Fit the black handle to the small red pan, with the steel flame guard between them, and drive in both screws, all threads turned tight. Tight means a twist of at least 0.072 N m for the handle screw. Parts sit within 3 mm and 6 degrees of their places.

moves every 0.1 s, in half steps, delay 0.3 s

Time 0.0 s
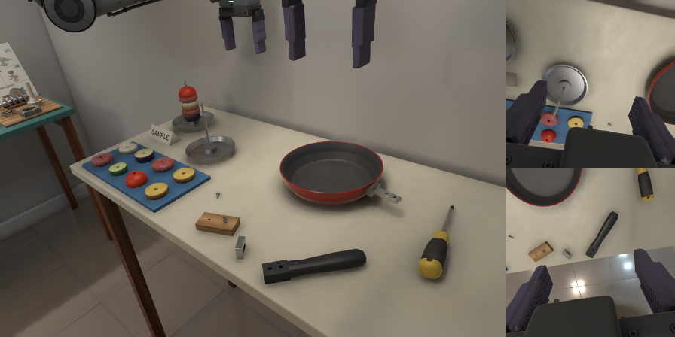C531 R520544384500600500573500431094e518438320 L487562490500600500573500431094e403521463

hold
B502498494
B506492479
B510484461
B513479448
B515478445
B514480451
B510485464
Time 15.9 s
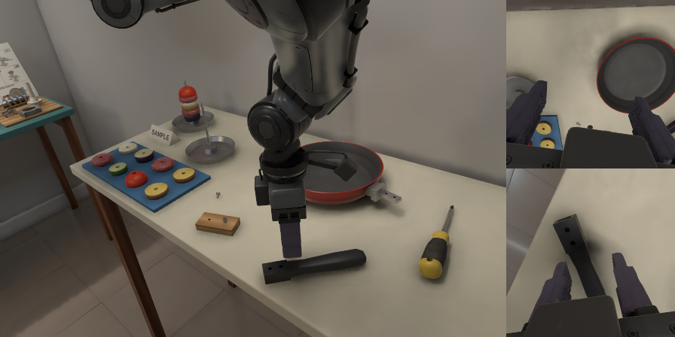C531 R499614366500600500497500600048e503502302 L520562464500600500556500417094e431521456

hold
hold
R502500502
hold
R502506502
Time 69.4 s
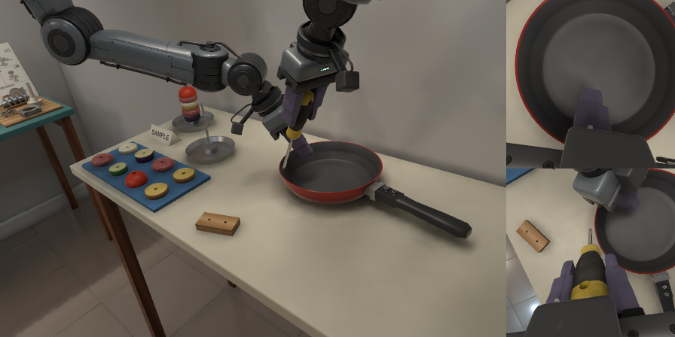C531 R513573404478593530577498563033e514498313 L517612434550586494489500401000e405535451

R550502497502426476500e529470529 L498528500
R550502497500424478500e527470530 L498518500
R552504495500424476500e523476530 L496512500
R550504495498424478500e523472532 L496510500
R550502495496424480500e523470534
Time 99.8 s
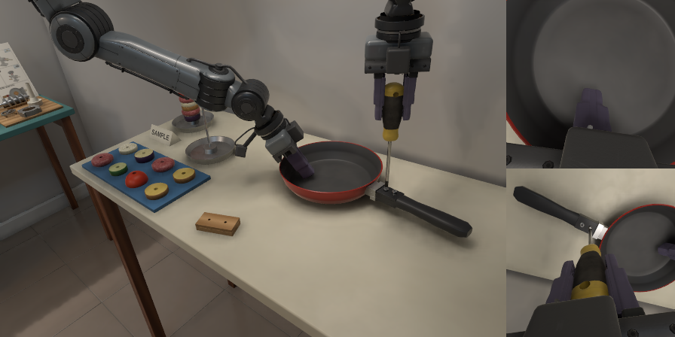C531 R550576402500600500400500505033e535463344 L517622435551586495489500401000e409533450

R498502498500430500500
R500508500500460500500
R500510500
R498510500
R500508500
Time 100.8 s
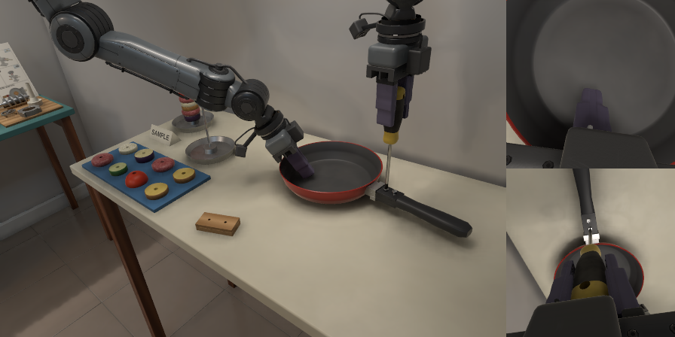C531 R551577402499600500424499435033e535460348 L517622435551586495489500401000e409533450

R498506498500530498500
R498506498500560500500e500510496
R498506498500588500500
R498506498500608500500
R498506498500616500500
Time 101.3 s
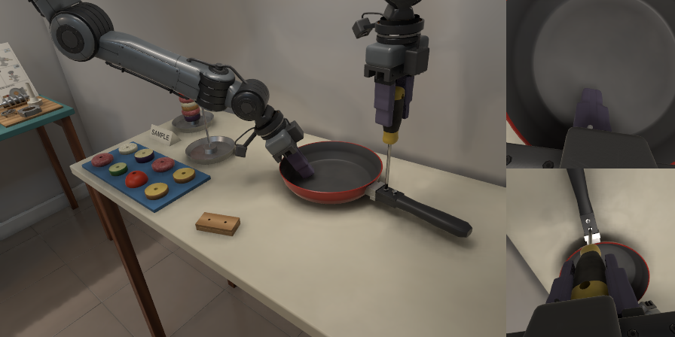C531 R550577402499600500411499454033e535461347 L517622435551586495489500401000e409533450

R498506498502618500500
R498506498500620498500
R498506500500618498500
R498506500500618500500e495522488
R500506498502620500500
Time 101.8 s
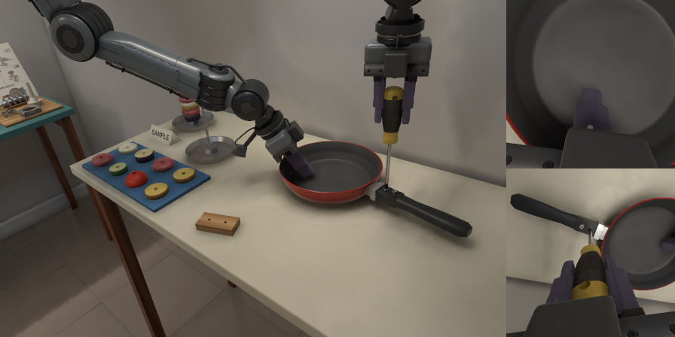C531 R550577402499600500416500555033e534468343 L517622435551586495489500401000e409533450

R498506498502620498500
R498506500500618498500
R500506500500618500500
R500506500502618500500e493522489
R500506500502618498500
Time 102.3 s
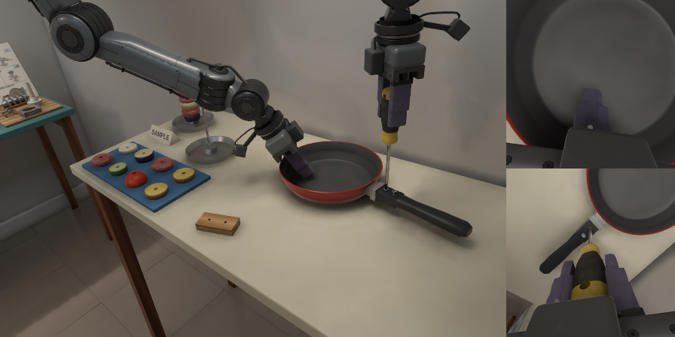C531 R550577402500600500512500599033e532474340 L517622435551586495489500401000e409533450

R500506500500616498500
R500506500500600498500
R500506498502578498500
R500506498502546498500e497506494
hold
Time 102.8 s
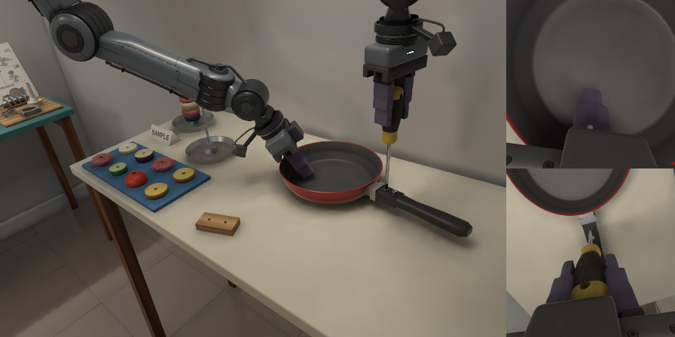C531 R550577402500600499591500541033e531479339 L517622435551586495489500401000e409533450

hold
hold
R500502500502502500500
R500498500502498500500
R500492500500496498500
R500486500500490498500
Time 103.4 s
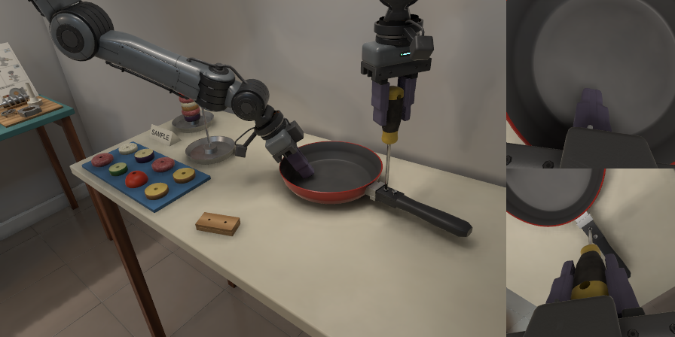C531 R550577402500600500597500523033e530480338 L517622435551586495489500401000e409533450

R502486496500470500500
R503488492500446502500
R505494491500420500500
R505498493500402500500
R503500494500396500500e506478501
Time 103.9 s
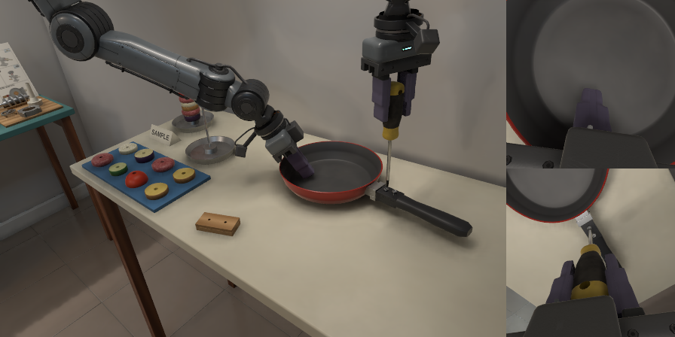C531 R551575402500600500592500540033e531477337 L517622435551586495489500401000e409533450

R505500493500394500500
R503500492500394500500
R503500492500394500500
R503500492500394500500e507476505
R504500496500396500500
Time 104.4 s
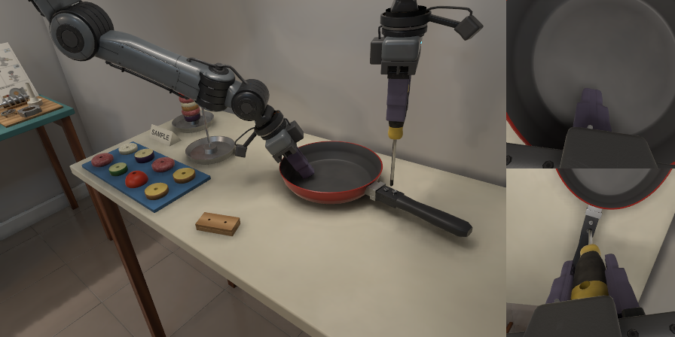C531 R552574400500600500522500598033e532472337 L517622435551586495489500401000e409533450

R502500498500410500500
R500500498500432500500
R498500498500462500500
hold
R500500500
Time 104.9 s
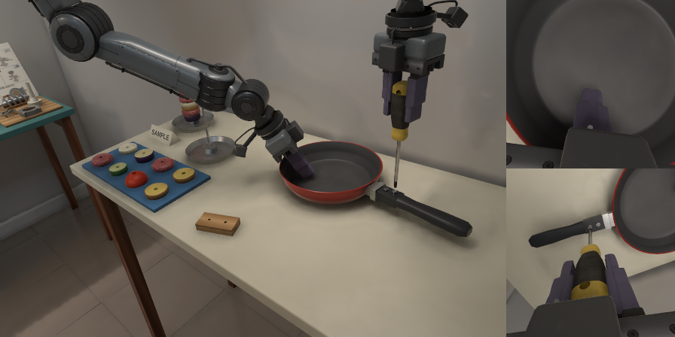C531 R553574398500600500436500576033e534467338 L517622435551586495489500401000e409533450

hold
hold
R500504500
R500508500
R498512498
R498512498
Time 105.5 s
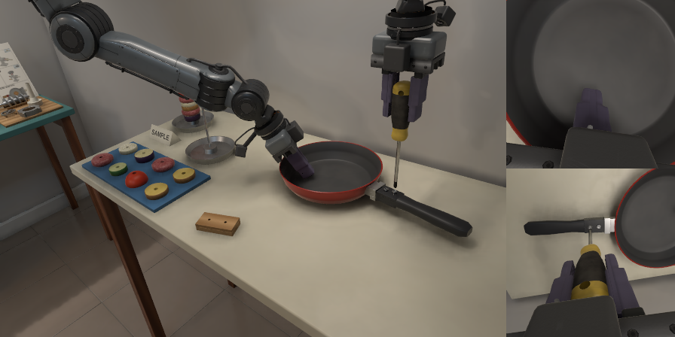C531 R553574398500600500428500569033e534467338 L517622435551586495489500401000e409533450

R498510498
R500506498
R500506498
hold
hold
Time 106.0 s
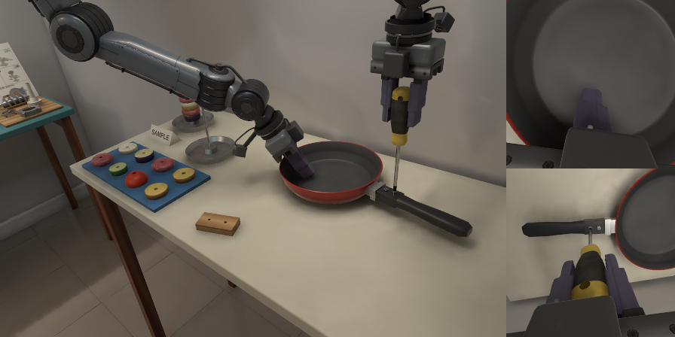C531 R553577398500600500428500569033e533468339 L517622435551586495489500401000e409533450

R498506500500528500500
R498506500500558500500
R498506500500584500500
R498506498500602500500
R498506500502610498500
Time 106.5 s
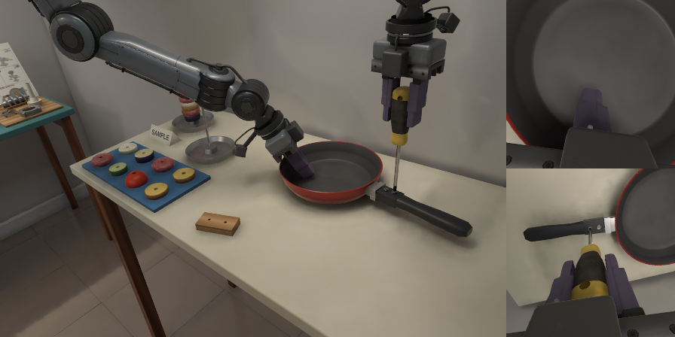C531 R553577398499600500444500583033e533470339 L517622435551586495489500401000e409533450

R498506500502612498500e495516490
R500506500502610500500
R500506500500610500500
R498506500500612498500
R498506500502612498500
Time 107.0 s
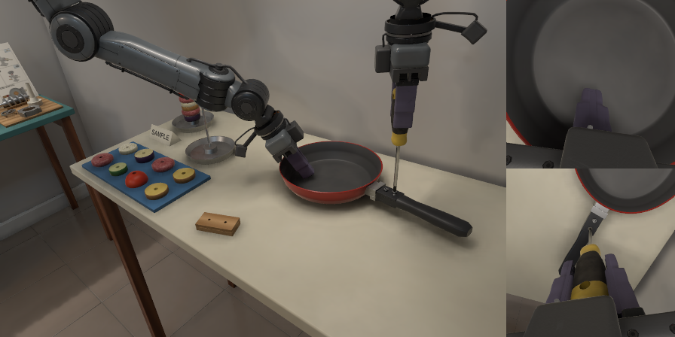C531 R553577398499600500540500592033e532475337 L517622435551586495489500401000e409533450

R500506500502610498500
R500506500502612500500
R500506500502612500500e496514498
R500506500500610498500
R500506500500610498500
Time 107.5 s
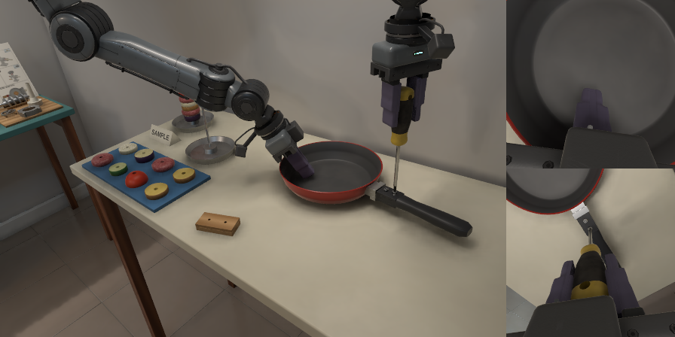C531 R553577398500600500599500511033e530480335 L517622435551586495489500401000e409533450

R500506500502608498500
R500506498502594498500
R500504500500572498500e502496500
R500500500500542500500
R500494498502510500500
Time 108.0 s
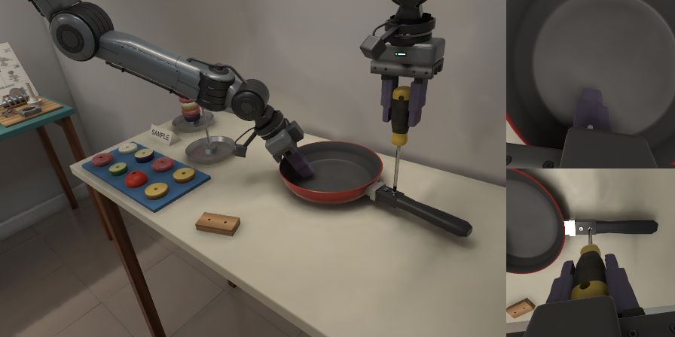C531 R553577398500600500564500423033e528484335 L517622435551586495489500401000e409533450

R500490498502474498500
R500492500500444500500
R498496500498416500500
R498498500500398500500e509476505
R498500500500392500500
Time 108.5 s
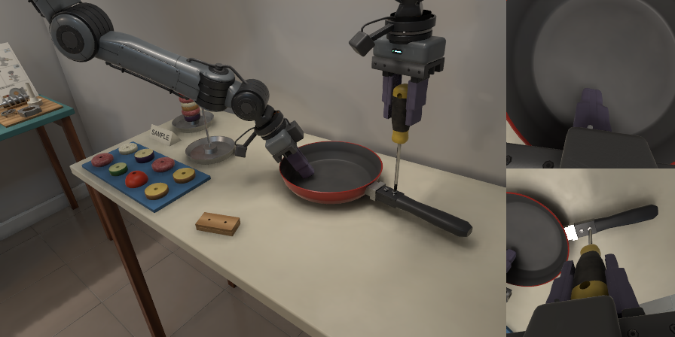C531 R553575398500600500567500426033e529482334 L517622435551586495489500401000e409533450

R500500498500390500500
R498502498500388500500
R500500500500390500500
R498500500500390500500
R500498500500388500500e507478507
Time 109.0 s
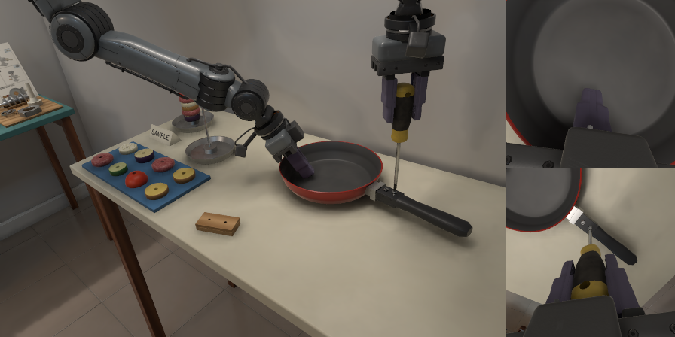C531 R553575398500600500598499518033e531477335 L517622435551586495489500401000e409533450

R500500498500388500500
R500500500500390500500
R498500498500390500500
R498500500500388500500
R500500500500388500500
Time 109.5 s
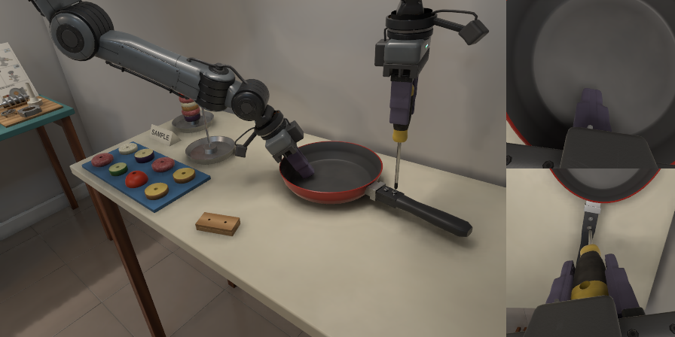C531 R553575398500600500532500595033e532472337 L517622435551586495489500401000e409533450

R500500500500390500500
R500500498500390500500
R498500500500388500500
R500500500500388500500
R500500500500390500500
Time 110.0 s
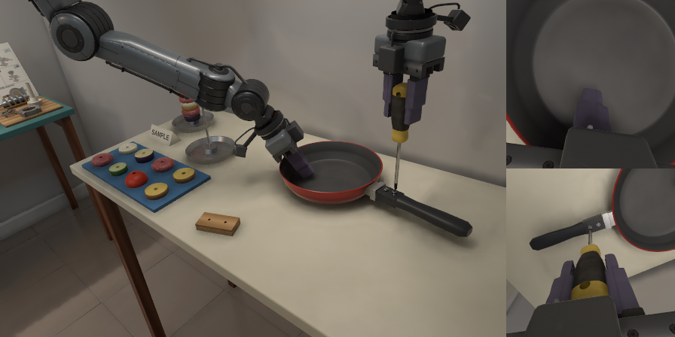C531 R553575398500600500433500574033e534467339 L517622435551586495489500401000e409533450

R498500498500388500500e505476516
R500498500500392500500
R500500500500408502500
R500504498500430502500
R500508500500460500500
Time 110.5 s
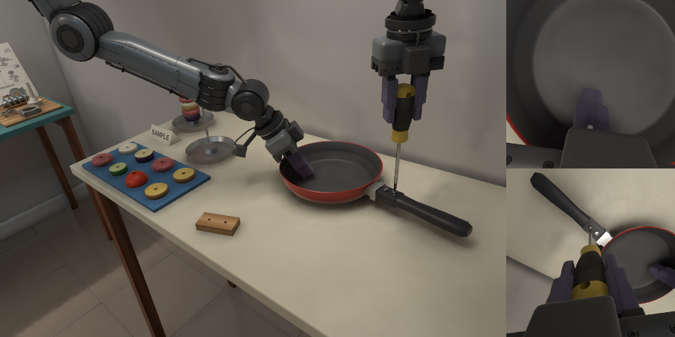C531 R553575398500600500402500478033e535462342 L517622435551586495489500401000e409533450

R500508500
R498508500500498500500
R500508500
hold
R498506498
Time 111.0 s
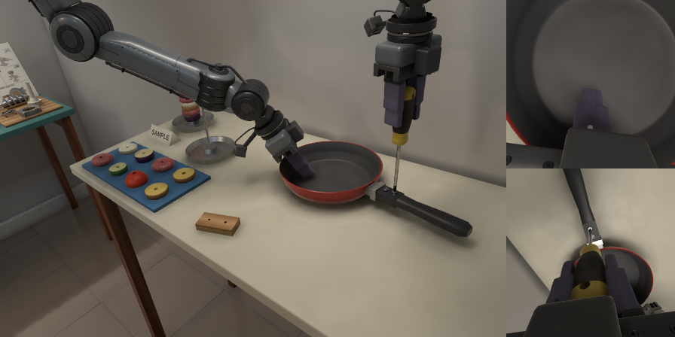C531 R553577398500600500415499447033e535461344 L517622435551586495489500401000e409533450

hold
hold
R498506498500528498500
R498506498500560498500
R498506498500584500500
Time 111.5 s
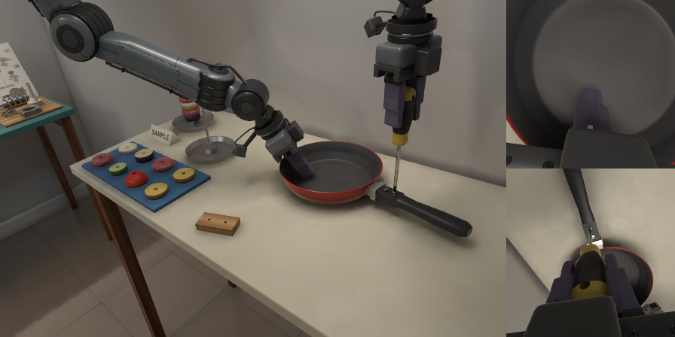C531 R553577398499600500415499447033e535461344 L517622435551586495489500401000e409533450

R498506498502602500500
R498506498500610498500e497520488
R498506500500610500500
R498506500502612500500
R498506498502612498500
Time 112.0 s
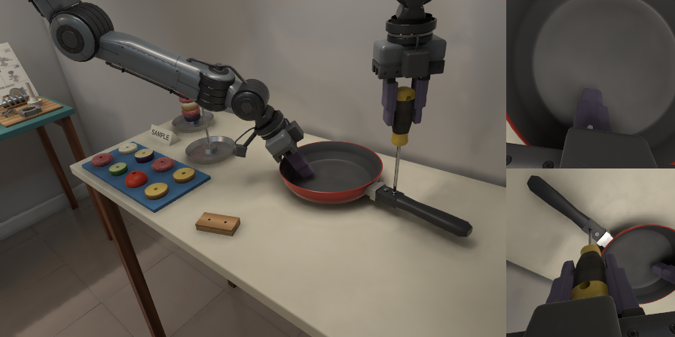C531 R553577398499600499403500523033e534465341 L517622435551586495489500401000e409533450

R498506500502610498500
R500506500502610500500
R500506500502612500500e495518490
R500506500502612498500
R498506500500612498500
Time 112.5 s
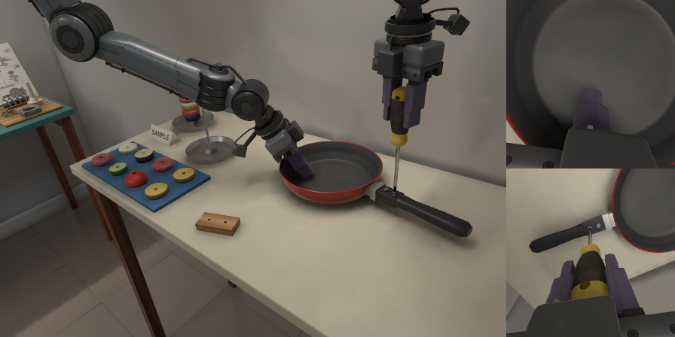C531 R553577398499600500471500596033e533472338 L517622435551586495489500401000e409533450

R500506500502612498500
R500506500502610498500
R500506500502610500500
R500506500502612498500e493518493
R500506500500612498500
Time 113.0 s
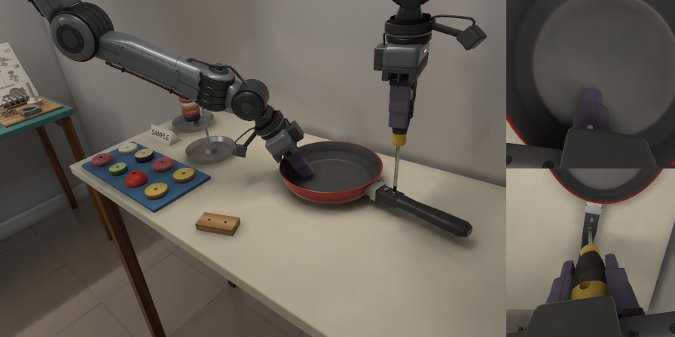C531 R553577398500600500568500573033e531477336 L517622435551586495489500401000e409533450

R500506500500610498500
R500506500502610498500
R500506498502612498500
R500506498502610498500e496514498
R500506500500592498500
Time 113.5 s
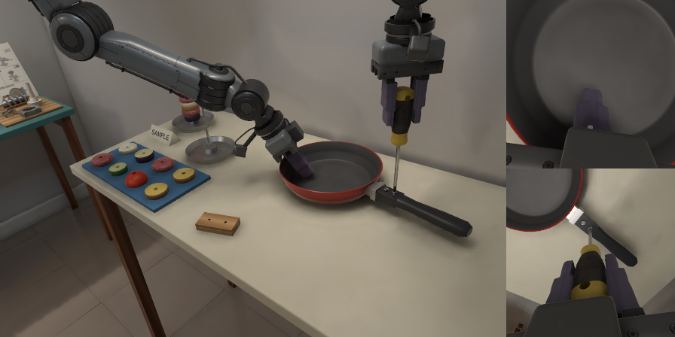C531 R553577399500600500598500479033e529482335 L517622435551586495489500401000e409533450

R500504500500572500500
R500500498502542498500
R500494498502510498500e503488494
R500490500500474500500
R500490500500444500500e508480503
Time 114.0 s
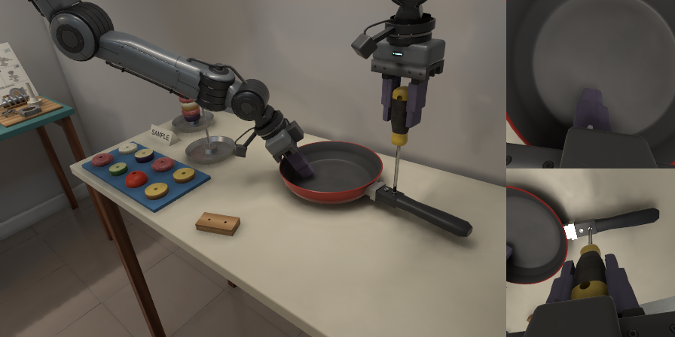C531 R553577399500600500558499418033e528484335 L517622435551586495489500401000e409533450

R498496498500418500500e508480501
R500500498500398500500
R500500500500390500500
R498500500500390500500
R498500500500390500500e507480505
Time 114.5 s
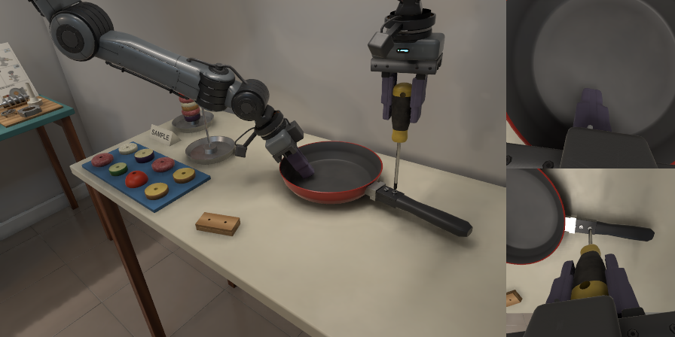C531 R553575398501600500594500465033e530479335 L517622435551586495489500401000e409533450

R498500498500388500500
R500500500500388500500
R498500498500390500500
R500500500500390500500
R500500498500390500500
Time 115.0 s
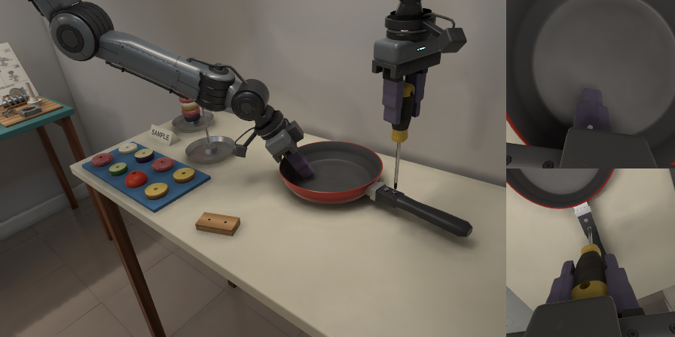C531 R553575398500600501576500565033e532474336 L517622435551586495489500401000e409533450

R500500500500388500500
R498500498500388500500
R498500500500390500500
R500500500500390500500
R500500500500388500500e505476512
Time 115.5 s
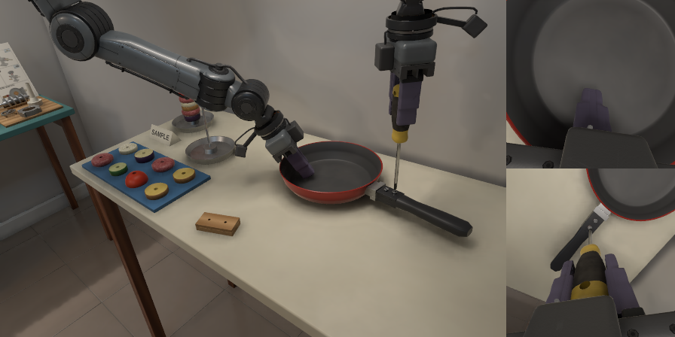C531 R553575398500600500481500598033e533470337 L517622435551586495489500401000e409533450

R500500498500388500500
R500500498500388500500
R498500500500390500500
R498500500500390500500e503472514
R500500500500392502500
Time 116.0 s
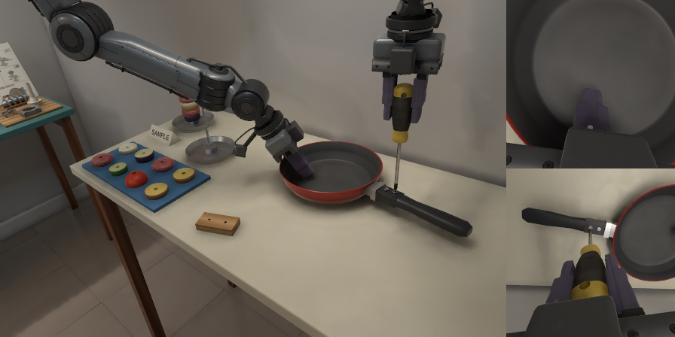C531 R553575398500600500405500531033e534465340 L517622435551586495489500401000e409533450

R502500500500408500500
R500504500500430500500
R498506500500460500500
R498510500500486500500
R500510498
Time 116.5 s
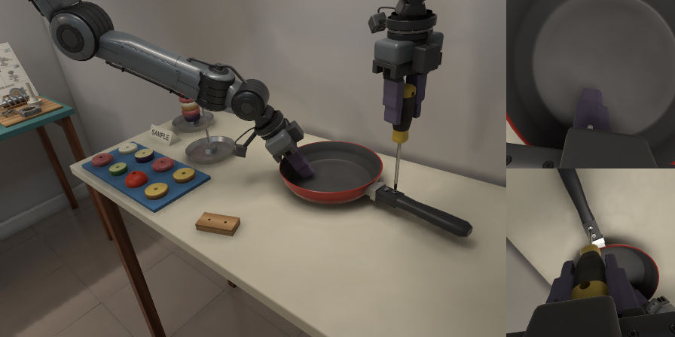C531 R553576398500600500419500442033e535459344 L517622435551586495489500401000e409533450

R500508498
hold
hold
R498506500500528500500
R498506498500560500500
R498506498500586498500
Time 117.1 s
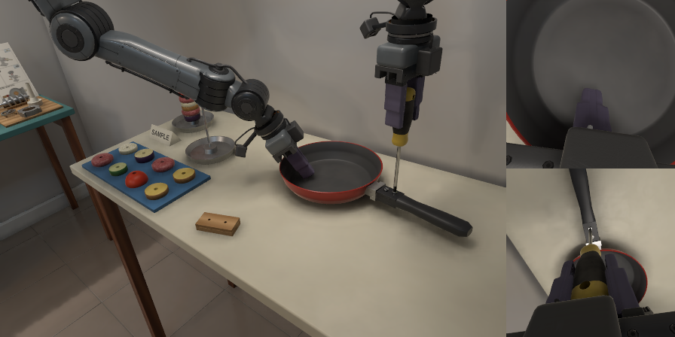C531 R553577398499600500420499440033e535460345 L517622435551586495489500401000e409533450

R498506498500604498500
R498506498502612500500
R498506498502614500500
R498506500500612500500e495520486
R498506500500612500500
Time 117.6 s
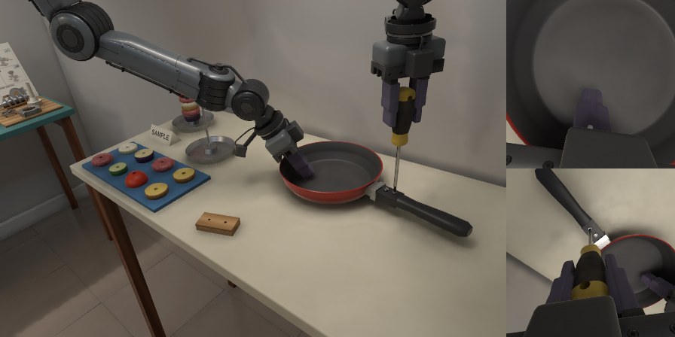C531 R553577398499600499400500505033e534465341 L517622435551586495489500401000e409533450

R498506500500614498500
R498506500502614498500
R500506498502612500500
R500506500502612500500e495518490
R498506500500614498500
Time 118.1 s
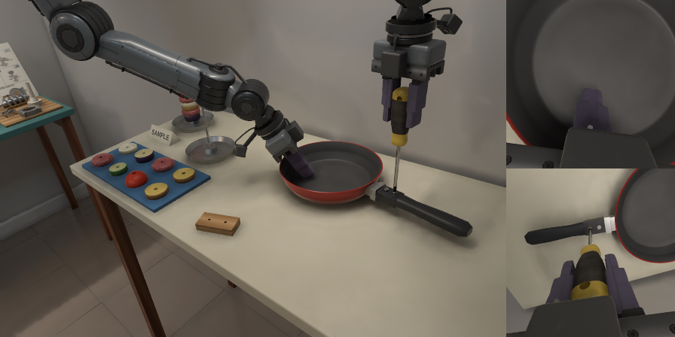C531 R553577399500600499456500590033e533471338 L517622435551586495489500401000e409533450

R498506500500614498500
R500506500502614500500
R500506500502614500500
R500506500500614498500
R498506500500612498500e496514496
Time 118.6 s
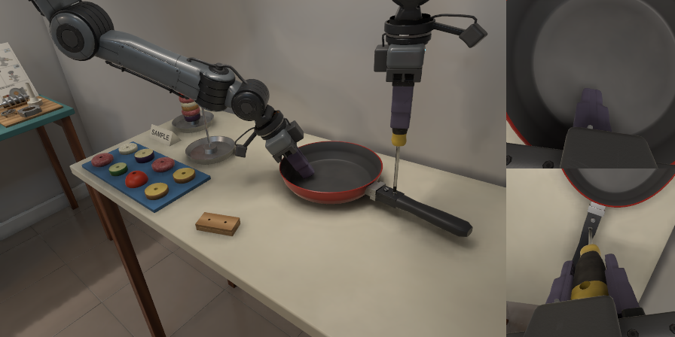C531 R553577399500600500556500583033e531476336 L517622435551586495489500401000e409533450

R500506500502612498500
R500506498502614498500
R500506500502614498500
R500506500500610498500
R500506500500594500500
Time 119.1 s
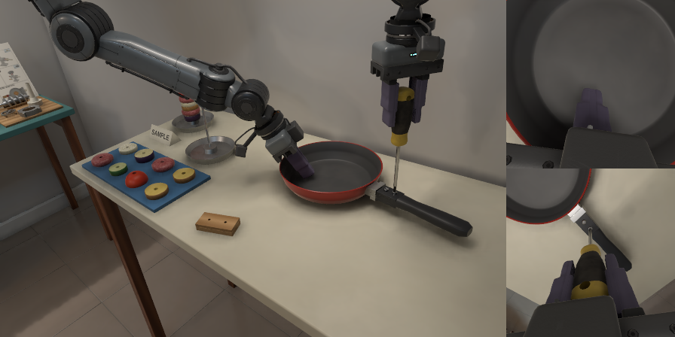C531 R553577399500600500600500492033e530481335 L517622435551586495489500401000e409533450

R500504498502574500500
R500500498502542498500e499500494
R500494498500510498500e506482497
R500490500500474500500
R500492500500444500500e508480501
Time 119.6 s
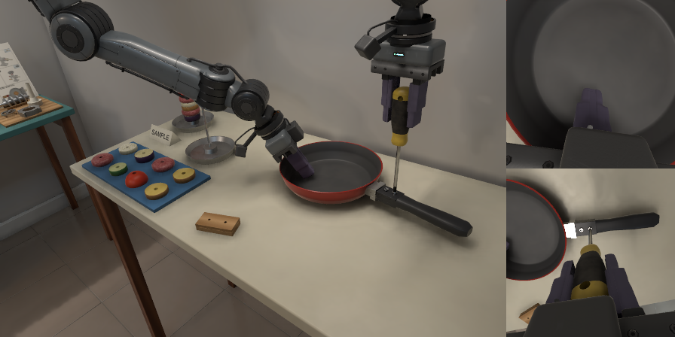C531 R553577399500600500560500420033e528484335 L517622435551586495489500401000e409533450

R498496500500418500500e508480501
R498498500500398500500
R498500498500390500500
R500500498500390500500
R500500498500390500500e507478505
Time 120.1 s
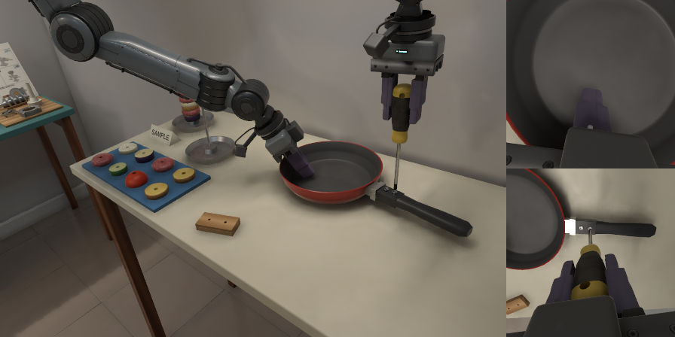C531 R553575399500600500590500456033e530479335 L517622435551586495489500401000e409533450

R498500500500390500500
R500500500500388500500
R498500500500388500500
R500498500500390500500
R498500498500390500500
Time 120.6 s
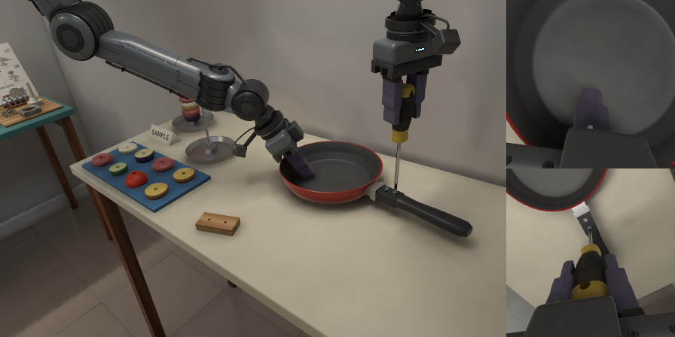C531 R553576398500600500582500557033e532474336 L517622435551586495489500401000e409533450

R500500500500388500500
R500500500500388500500
R500500500500390500500
R498500498500390500500
R498500498500388500500
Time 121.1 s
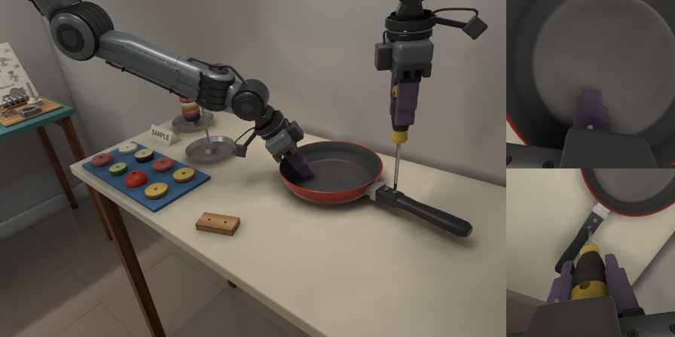C531 R553575398500600500490500600033e533470338 L517622435551586495489500401000e409533450

R500500500500388500500e505476514
R500500498500390500500
R500500500500390500500
R498500500500388500500
R500500500500392502500
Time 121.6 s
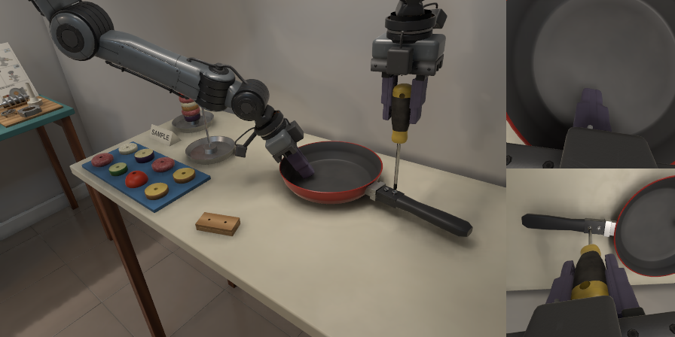C531 R553575398500600500408500540033e534464340 L517622435551586495489500401000e409533450

R500502498500408500500e503480516
R500504500500430500500
R500506500500460500500
R500508498
R498510498500498500500
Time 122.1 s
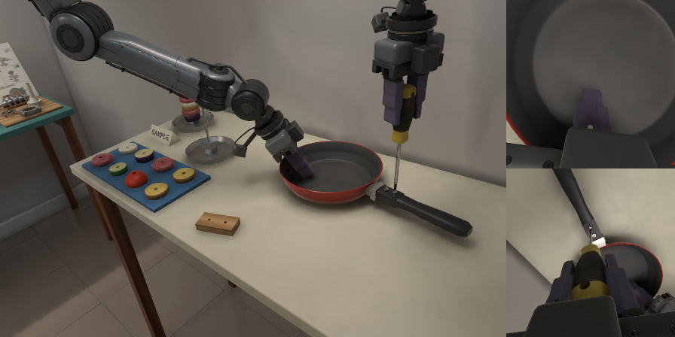C531 R553576398500600500415500448033e535459344 L517622435551586495489500401000e409533450

R498508500
hold
hold
R498506500500528500500
R498506500500560500500
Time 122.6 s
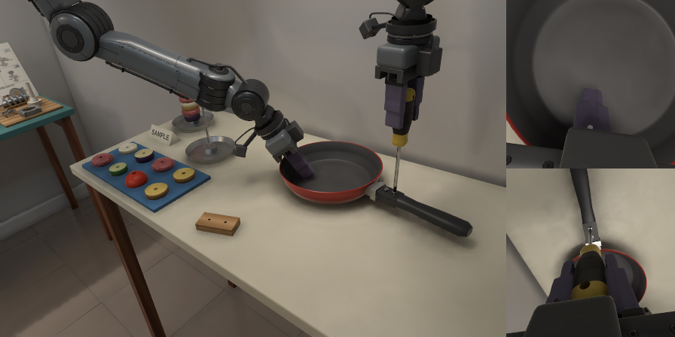C531 R553577398500600500421499438033e535460345 L517622435551586495489500401000e409533450

R498506498500586498500
R498506498502604498500
R498506498502612500500
R500506498502612500500e497522486
R498506500500612500500
